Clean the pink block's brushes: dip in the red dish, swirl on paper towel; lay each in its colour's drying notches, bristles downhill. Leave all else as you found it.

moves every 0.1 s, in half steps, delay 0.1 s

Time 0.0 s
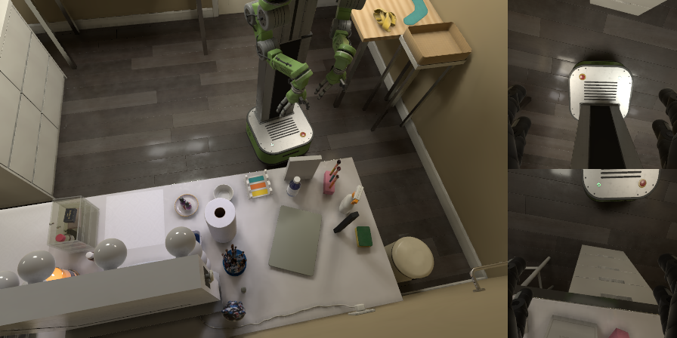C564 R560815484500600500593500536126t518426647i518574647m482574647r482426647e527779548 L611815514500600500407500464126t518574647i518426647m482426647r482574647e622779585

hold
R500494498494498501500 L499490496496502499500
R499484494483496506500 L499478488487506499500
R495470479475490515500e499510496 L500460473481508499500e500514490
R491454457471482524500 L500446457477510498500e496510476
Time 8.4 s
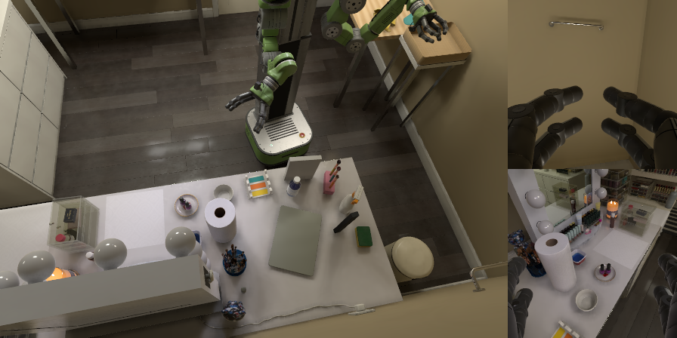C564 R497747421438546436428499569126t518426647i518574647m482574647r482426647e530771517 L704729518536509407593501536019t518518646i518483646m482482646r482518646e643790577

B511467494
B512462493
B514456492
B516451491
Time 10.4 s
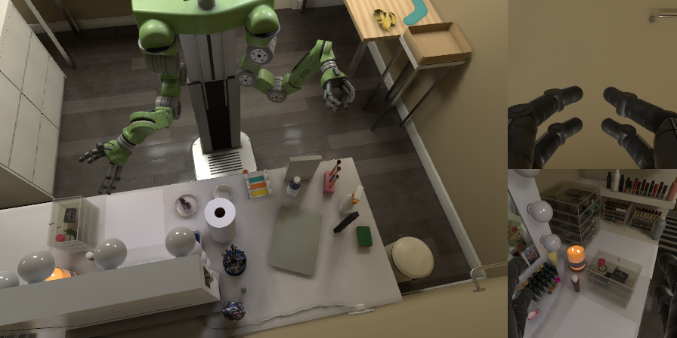C564 R366748360429547447439499580126t518426647i518574647m482574647r482426647e418771451 L587729423521509403598500521019t518518646i518483646m482482646r482518646e539790494

B516450491
B514457492
B512463493
B510468495
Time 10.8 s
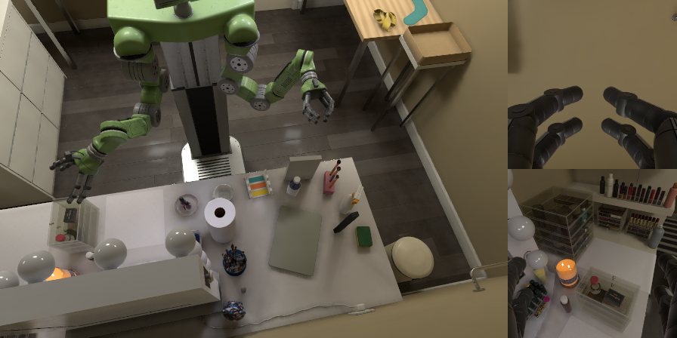C564 R344748352428547449442499581126t518426647i518574647m482574647r482426647e397771441 L566729410519509402598500519019t518518646i518483646m482482646r482518646e519790481

B509474496
B507481497
B504488497
hold
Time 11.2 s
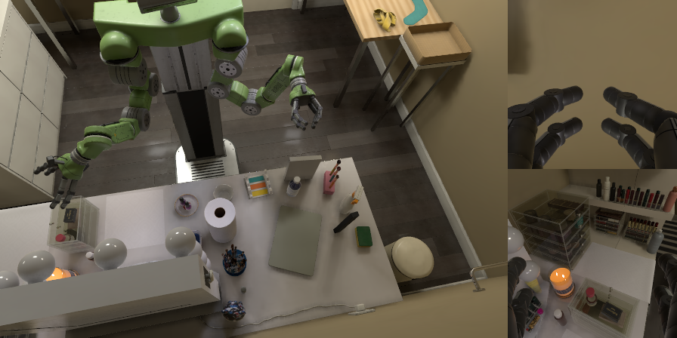C564 R334748348428547449442499582126t518426647i518574647m482574647r482426647e386771436 L556729403518509402598500518019t518518646i518483646m482482646r482518646e509790474

hold
hold
hold
hold
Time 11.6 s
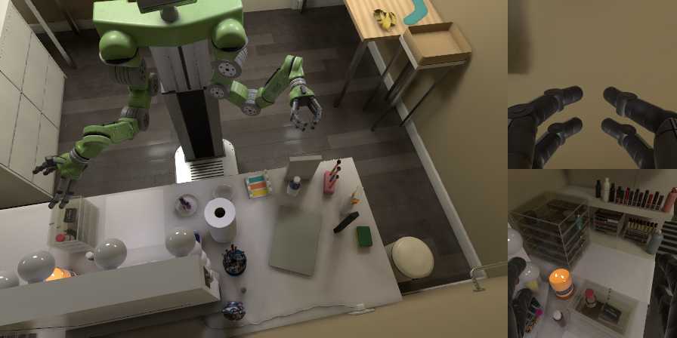C564 R334748348427546449443499582126t518426647i518574647m482574647r482426647e385771436 L556729403518509402598500518019t518518646i518483646m482482646r482518646e508790473

hold
hold
hold
hold
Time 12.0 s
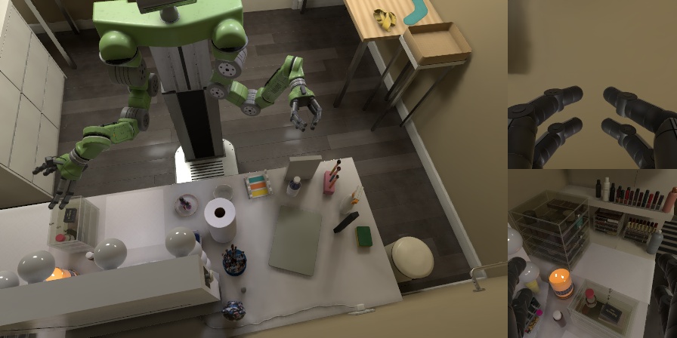C564 R333748348427547450443499582126t518426647i518574647m482574647r482426647e385771436 L556729403517509402598500518019t518518646i518483646m482482646r482518646e508790473

hold
hold
R499502502 L499500502
R498510500e500510500 L498508500e500510500
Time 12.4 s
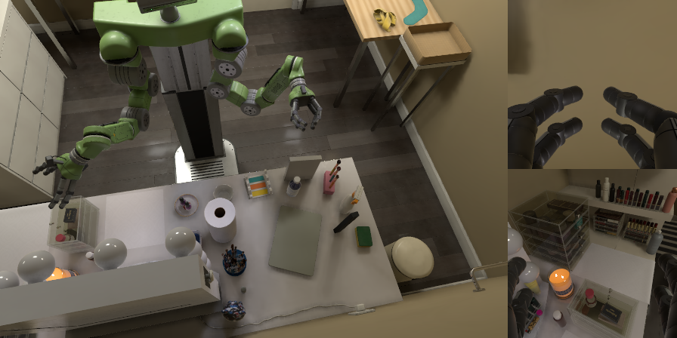C564 R334748348427546449443499582126t518426647i518574647m482574647r482426647e385771436 L556729403517509402598500518019t518518646i518483646m482482646r482518646e508790473

R499520502e500522500 L499520502e500522500
R499532502e500534498 L499532502e502534500
R499540502e500542500 L499540502e500542500
R499550502e500548502 L499550502e494548501
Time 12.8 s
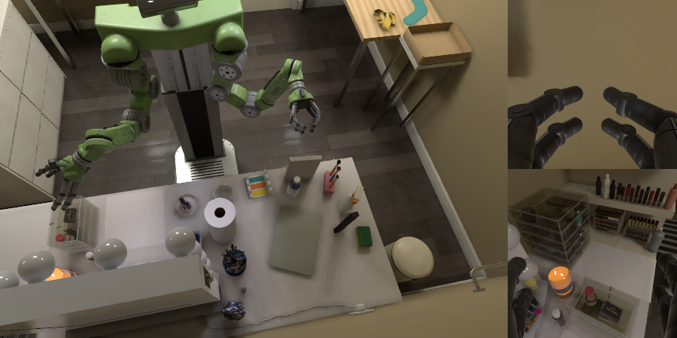C564 R334753348427547449443499582126t518426647i518574647m482574647r482426647e385775436 L556734403518509402598500518019t518518646i518483646m482482646r482518646e507794473

R499552502e501550504 L499552502e494550501
R499550502e500550502 L499550504e496550501
R499548502e500548502 L499548502e498548500
R500546502e500546500 L499546502e500548500
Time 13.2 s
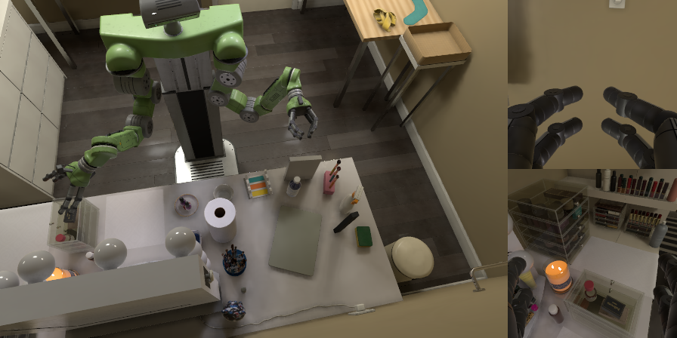C564 R334764348427546449443499582126t518426647i518574647m482574647r482426647e385786436 L556745403518509402598500518019t518518646i518483646m482482646r482518646e506804473

R500544502e500546500 L499544502e502546500
R499544502e500546498 L500544502e502546500
R499544502e500546500 L500544502e502546500
R499546502e500548500 L499546502e500546500
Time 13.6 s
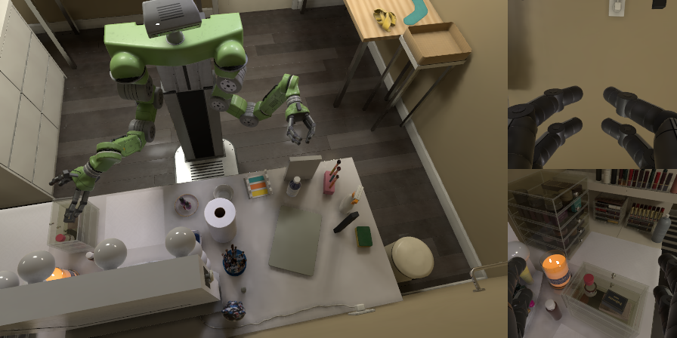C564 R334774348427546449443499582126t518426647i518574647m482574647r482426647e385795436 L556755403518509402598500518019t518518646i518483646m482482646r482518646e506814473

R499544502e500546500 L499544502e500546500
R499544502e500546500 L499546502e500546500
R499544502e500546500 L499544502e500546500
R500546502e500546500 L499544502e500546500
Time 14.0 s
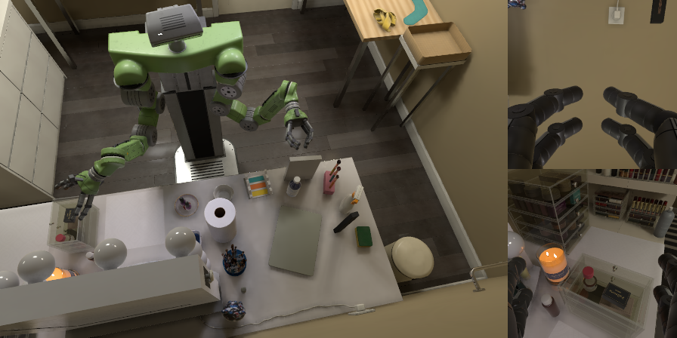C564 R334783348427546449443499582126t518426647i518574647m482574647r482426647e385805436 L556765403517509402598500518019t518518646i518483646m482482646r482518646e506823473

R500544502e500546500 L499542502e500544500
R499542502e500544500 L499542502e502544500
R499536502e499540496 L500536502e506540499
R499526502e499532494 L500524502e510532498
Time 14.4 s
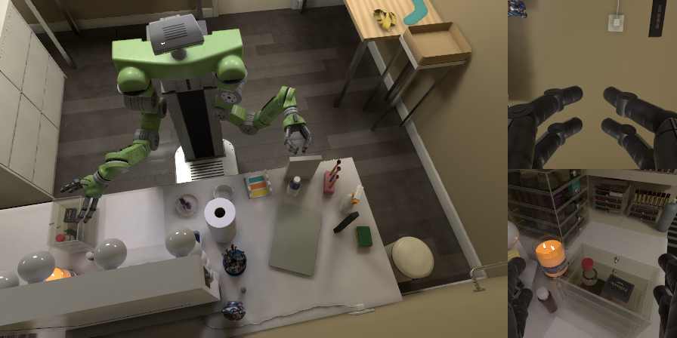C564 R334793348427546449443499582126t518426647i518574647m482574647r482426647e385815436 L556774403517509402598500518019t518518646i518483646m482482646r482518646e506833473

L499512502e508518498
Le502508500
R499500502
hold
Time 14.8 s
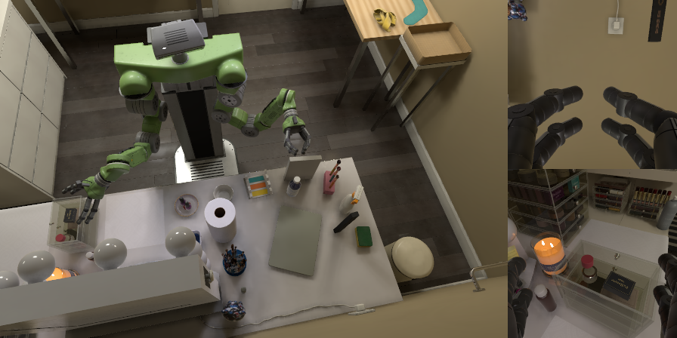C564 R334795348427546450443499582126t518426647i518574647m482574647r482426647e385819435 L556776403517509402598500518019t518518646i518483646m482482646r482518646e508837473

hold
R502500501 L501502504
R520506505500504500500 L512510514
R542510510500506498500e516512496 L523522527e497504505
R565514515501506496500e522522490 L538532544e494504510
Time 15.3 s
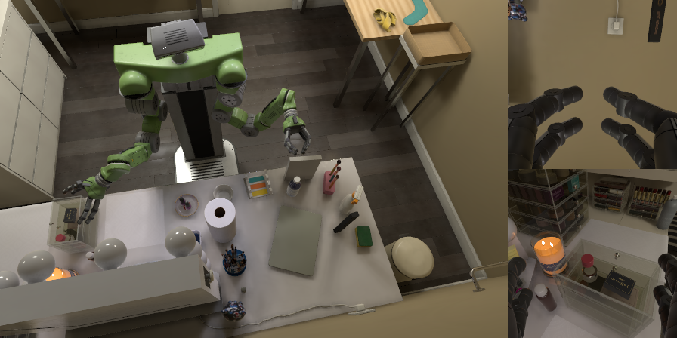C564 R335796348427546450443499582126t518426647i518574647m482574647r482426647e385819436 L557777404517509402598500518019t518518646i518483646m482482646r482518646e508837474

R582516515503500495500 L547542556
R599520518504490493500 L558552566
R613524521506480492500 L565564570
R620528526506470490500 L569574569
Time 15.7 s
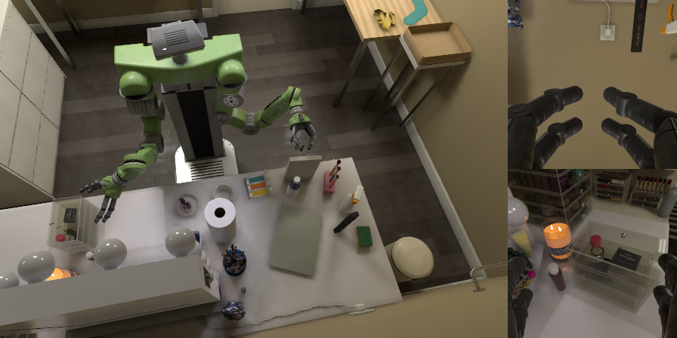C564 R351799351429549450443500582126t518426647i518574647m482574647r482426647e390822437 L566786414517509402598500517019t518518646i518483646m482482646r482518646e507839478

R620532526506464490500 L568584559
R616536529506458490500 L569590547
R614540529505454488500 L569594536
R613542532503448489500 L569598528502500500500
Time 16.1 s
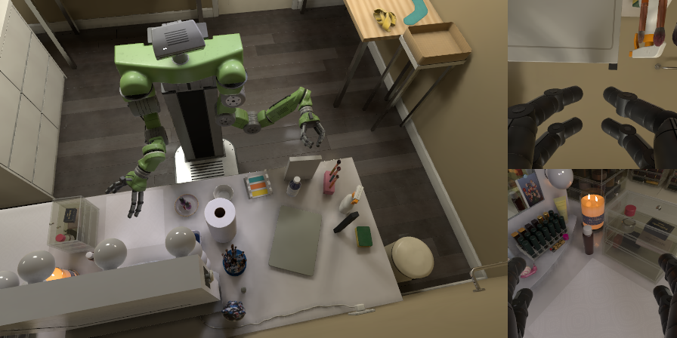C564 R377806356446555437425501566126t518426647i518574647m482574647r482426647e393825447 L581803427517509402599500517019t518518646i518483646m482482646r482518646e509843481

R612544534501444489500 L567600522
R608544537499440488500 L568600516
R602544536495438489500 L565594511
R590540531492442492500 L557584504
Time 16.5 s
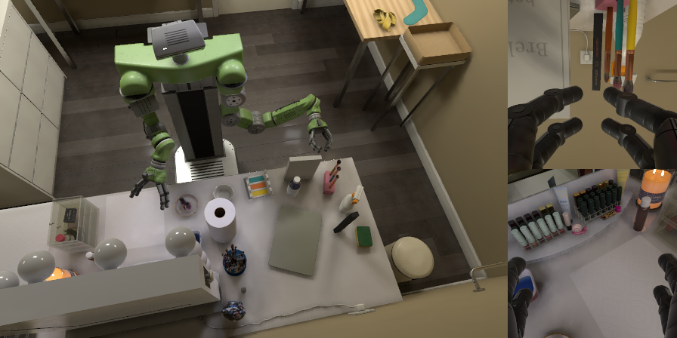C564 R401814362477558422406506533126t518426647i518574647m482574647r482426647e389833458 L596824431516509402599500516019t518518646i518483646m482482646r482518646e514845483

R577534526490450492500 L546570501500496500500
R559526520490462494500 L534552496
R545518514491472496500 L525538492
R524510506 L513520493
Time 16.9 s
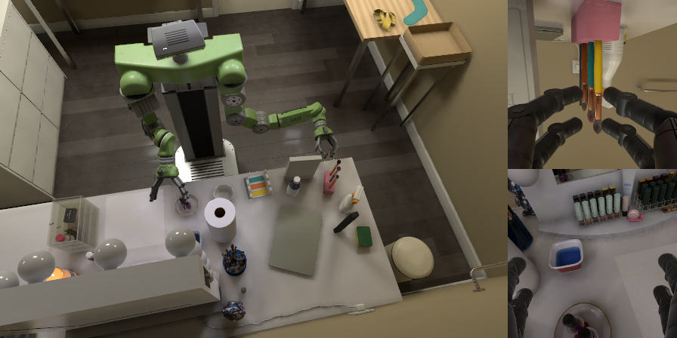C564 R418821367508553416401511498126t518426647i518574647m482574647r482426647e383840468 L606839432517508402599500517019t518518646i518483646m482482646r482518646e520845483

hold
hold
hold
hold
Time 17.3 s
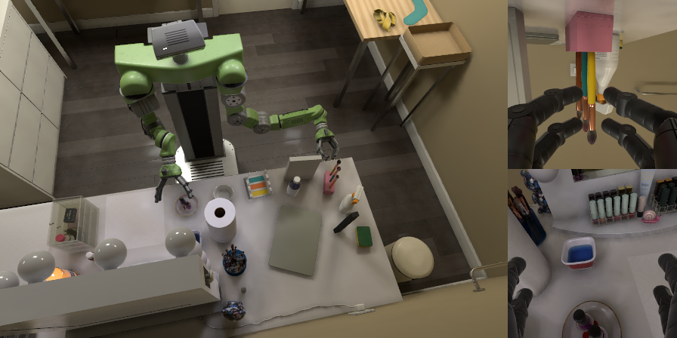C564 R422823368513551415401512491126t518426647i518574647m482574647r482426647e382841470 L608842431518509402598500518019t518518646i518483646m482482646r482518646e521845483

hold
R496500499
L498498499
hold
hold
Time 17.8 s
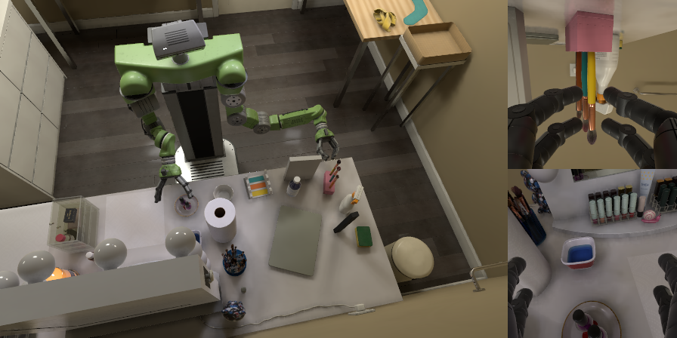C564 R422823368514551415401512491126t518426647i518574647m482574647r482426647e382842470 L608842431518509402598500518019t518518646i518483646m482482646r482518646e521845483

hold
L503502479492500500500
L505506455484500500500
L506508443484500502500
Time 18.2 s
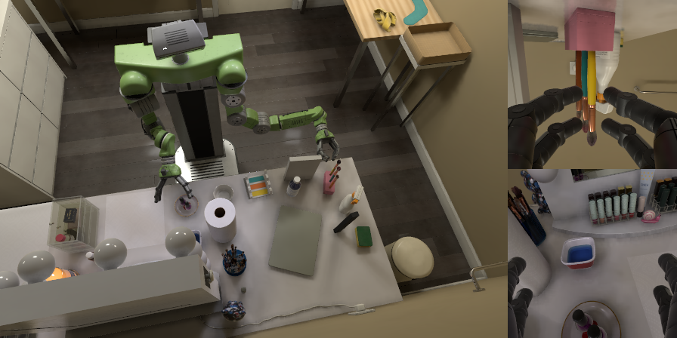C564 R422823368514551415401512491126t518426647i518574647m482574647r482426647e382842470 L608842428518505402598501518019t518518646i518483646m482482646r482518646e521846482

L507504445488500501500
L507500453
L505498464
L502498475
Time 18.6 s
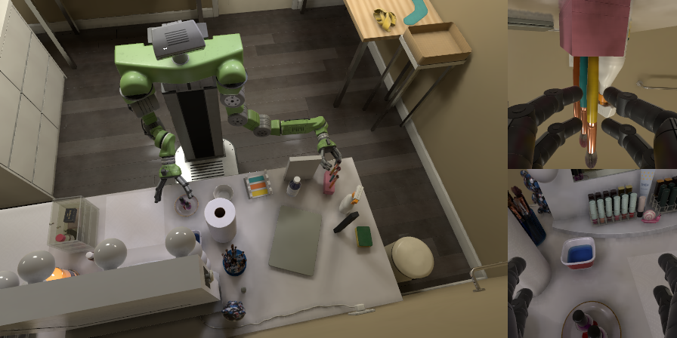C564 R422823368514551415401512491126t518426647i518574647m482574647r482426647e382842470 L610843417517498402598503517019t518518646i518483646m482482646r482518646e522846479

L500498484
L500498492
hold
hold
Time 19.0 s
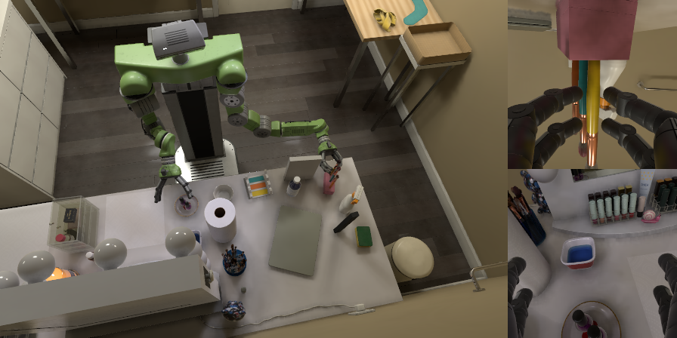C564 R422823368514551415401512491126t518426647i518574647m482574647r482426647e382842470 L611843414517499402598503517019t518518646i518483646m482482646r482518646e523846477

hold
Lt500495500i500504500m500505500r500495500
L497498503
Li500504500
Lt500495500i500504500m500505500r500495500
Lt500495500i500504500m500505500r500495500
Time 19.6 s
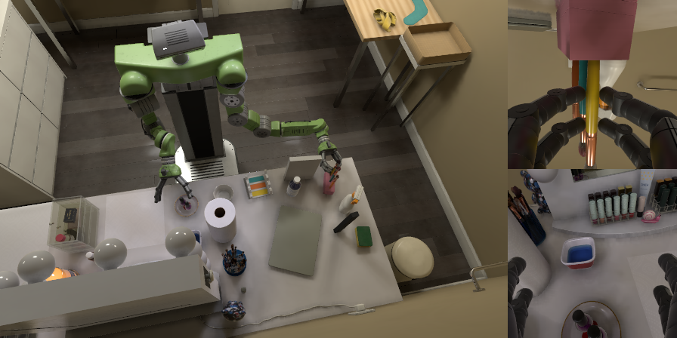C564 R422823368514551415401512491126t518426647i518574647m482574647r482426647e382842470 L611843414518499402598503518012t518514647i518486646m482486647r482514647e523846477

Lt500499500i500501500m500501500r500499500
Lt500492496i500513494m500514494r500488494
Lt500484491i500525487m500526486r500476487
Lt500484492i500523488m500524487r500477488
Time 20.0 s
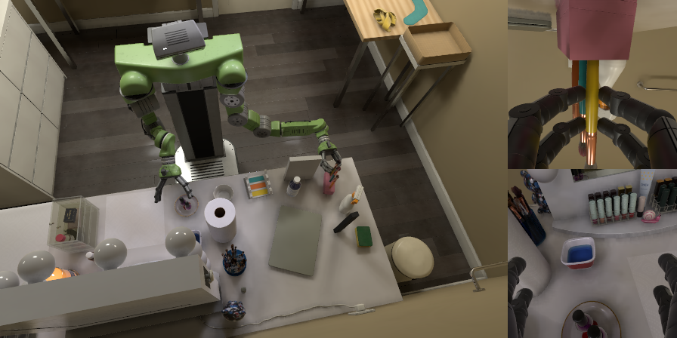C564 R422823368514551415401512491126t518426647i518574647m482574647r482426647e382842470 L611843414518499402598503518009t518512647i518487647m482487647r482512647e523846478

Lt500496499i500507498m500507498r500493498
Lt500502501i500498501m500498501r500502501
Lt500503501i500497501m500497501r500503501
Lt500503501i500496501m500497501r500504501
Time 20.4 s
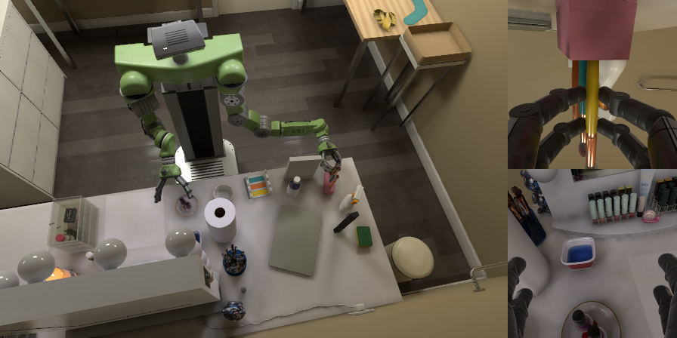C564 R422823368514551415401512491126t518426647i518574647m482574647r482426647e382842470 L611843414518499402598503517009t518512647i518487647m482487647r482512646e523846478

Lt500504500i500496500m500497500r500504500
Lt500506500i500495500m500495500r500506500
Lt500504500i500498500r500504500
Lt500502500i500499500m500498499r500502500
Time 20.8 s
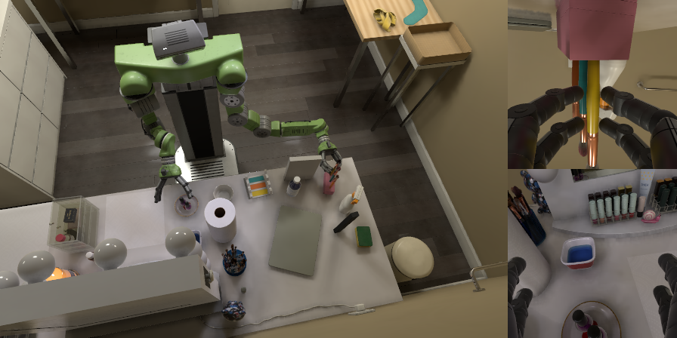C564 R422823368514551415401512491126t518426647i518574647m482574647r482426647e382842470 L611843414518499402598503518018t518516647i518483647m482484647r482516647e523846478

hold
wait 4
L499498502499500502500
L499498504t500496500i500504500m500503500r500497500
L499498504499500502500t500494500i500506500m500505500r500494500
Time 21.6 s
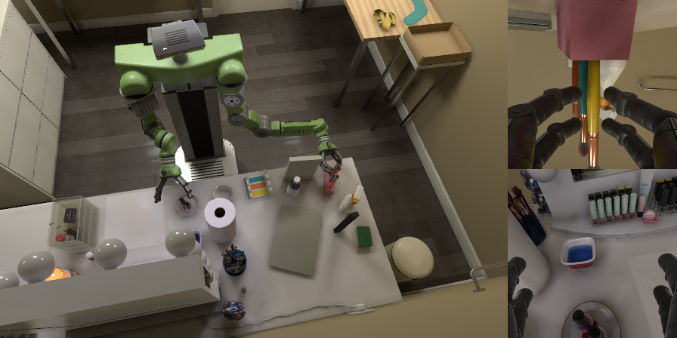C564 R422823368514551415401512491126t518426647i518574647m482574647r482426647e382842470 L611843414518498402598503517021t518518647i518482647m482482647r482518647e523846478

Lt500494500i500506500
Lt500494500i500506500m500505500r500494500
Lt500494500i500506500m500505500r500494500
Lt500499499i500502499m500505500r500494500
